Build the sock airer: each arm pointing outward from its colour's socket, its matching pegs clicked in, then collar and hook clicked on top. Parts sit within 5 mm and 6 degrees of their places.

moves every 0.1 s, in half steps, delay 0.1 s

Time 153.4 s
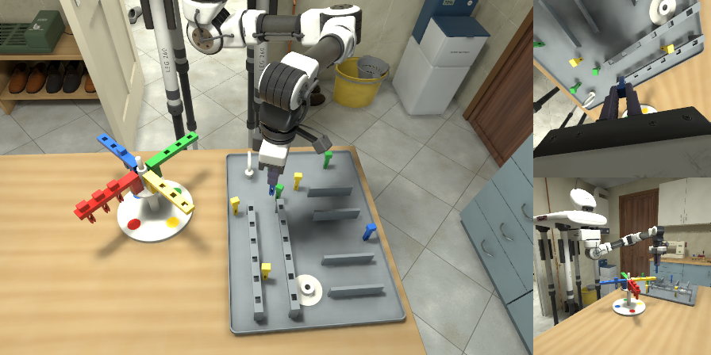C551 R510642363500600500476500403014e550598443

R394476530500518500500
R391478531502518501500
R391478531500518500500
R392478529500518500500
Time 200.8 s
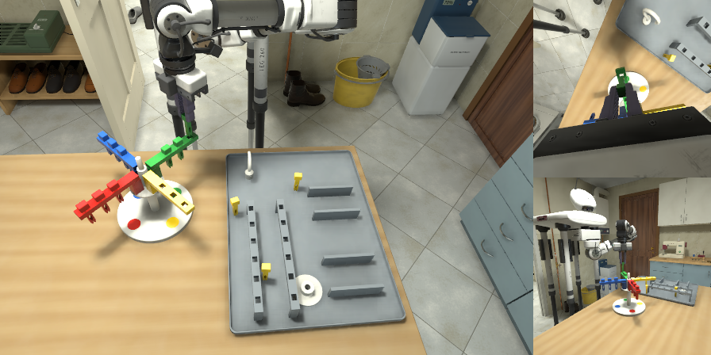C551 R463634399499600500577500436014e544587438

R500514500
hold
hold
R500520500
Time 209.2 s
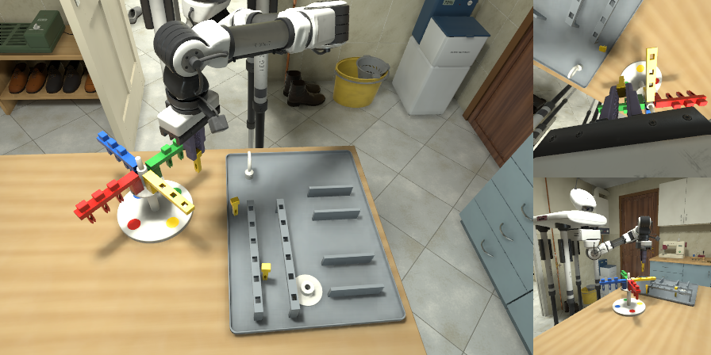C551 R469630367499600502442501419014e536589425

R427502470500510500500
R455516482
R482524493
R496520499
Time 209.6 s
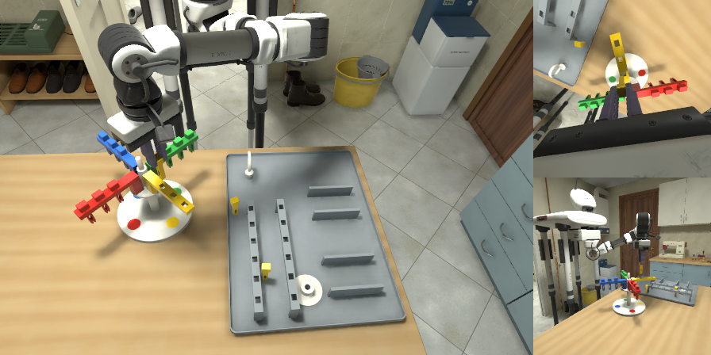C551 R454630361499600503435501424014e525589413

R500510500
hold
hold
hold
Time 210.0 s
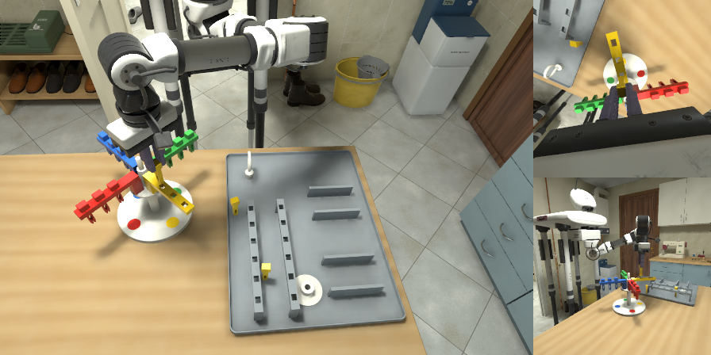C551 R453633361499600502435501424014e525590412

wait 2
R503506500
R503514500
R502520501
R499522502
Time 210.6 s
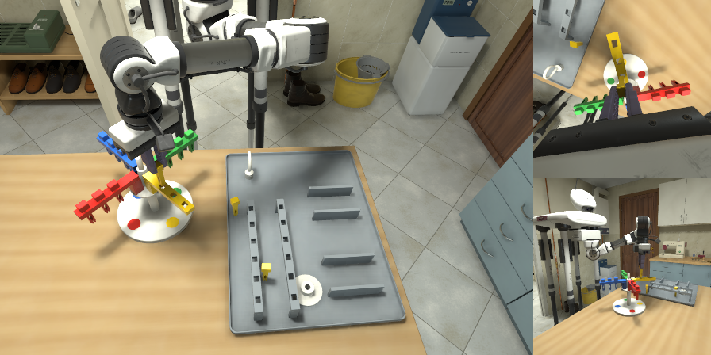C551 R454634361499600502435501424014e526591412

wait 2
R500500500
hold
R500504500
R500520500
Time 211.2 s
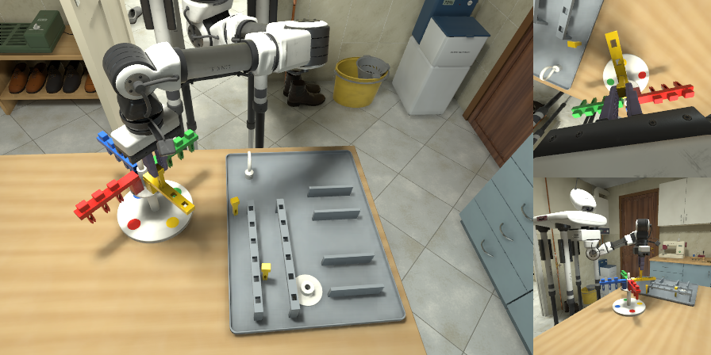C551 R454637361499600502435501424014e526592412

R500538500
R500550500
R500554500
R500550500
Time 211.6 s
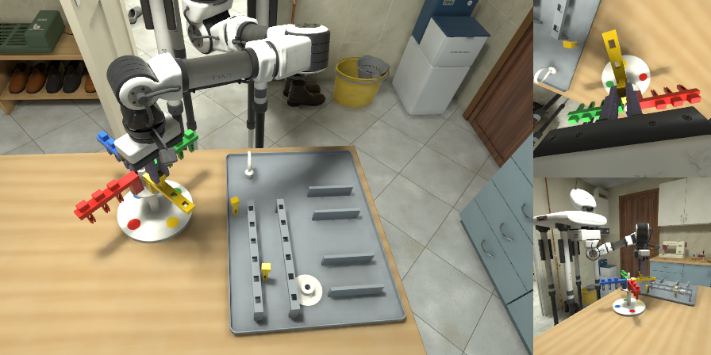C551 R453643361499600502435501424014e527595412

R500542500
R500526500
hold
hold
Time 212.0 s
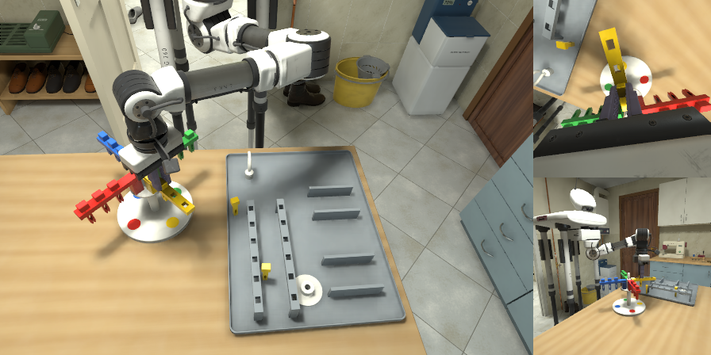C551 R453648361498600502436500424014e528598411

R501512498
R500504500500500500512
R500502500
hold
hold
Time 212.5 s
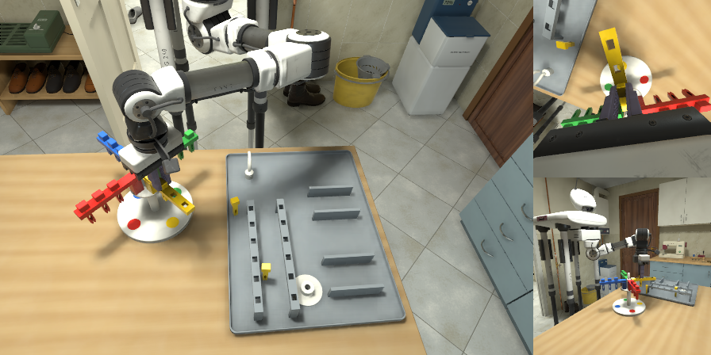C551 R453648361498600502436500424014e528598412

hold
hold
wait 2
R501488498
R503476500
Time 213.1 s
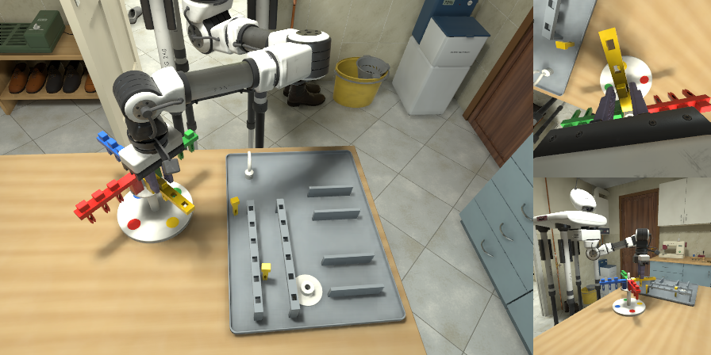C551 R453649361498600502436500424026e528598412

R509464495
R521458486500498500500
R547468471501490498500
R571484459501482498500
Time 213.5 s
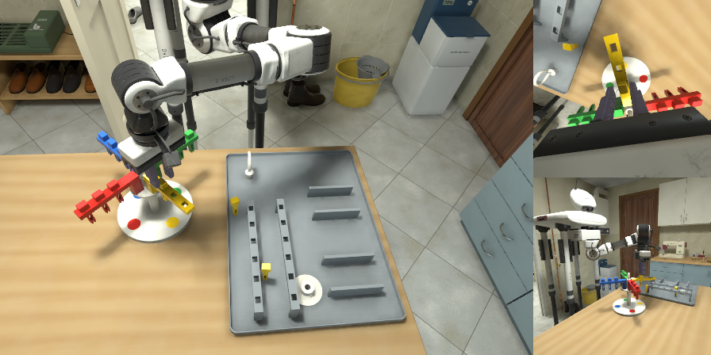C551 R455642360498600502436500423026e528595413

R587502449498476499500
R591510447498472499500
R592514446498470499500
R592516446498470499500
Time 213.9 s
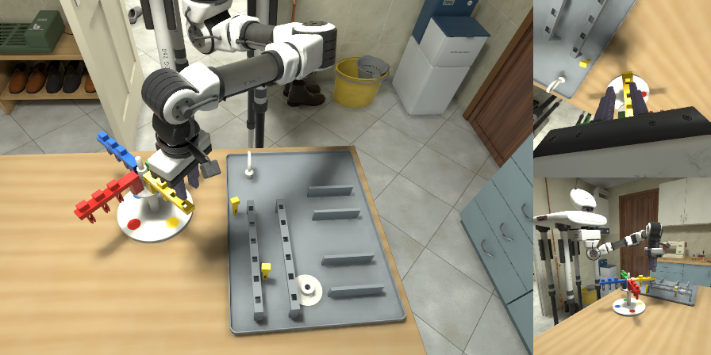C551 R472641350499600502449501414026e532596416

R592520446498470499500
R591526447498470499500
R587534449498470499500
R586544451498472499500
